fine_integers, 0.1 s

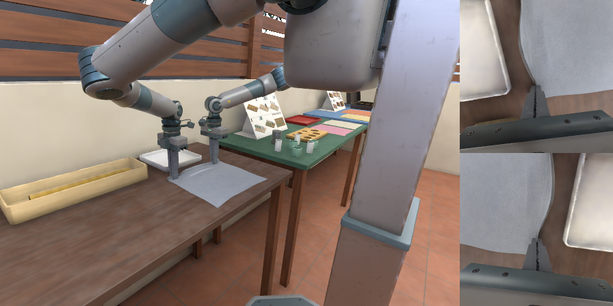R 574 -155 13, -3 0 -100, 100 -1 -3, 2. L 574 72 13, -3 0 -100, -100 0 3, 2. Base. Camera -155 619 430, 60 -73 -33, -76 -65 4
57377,-15500,1319,-22170,-21977,260,240,57440,7248,1319,22039,-22147,-334,235,0,0,0

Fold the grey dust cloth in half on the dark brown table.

56992,-15534,1008,-22155,-21968,302,0,57026,7319,1018,22034,-22127,-359,41,-5,4,-2
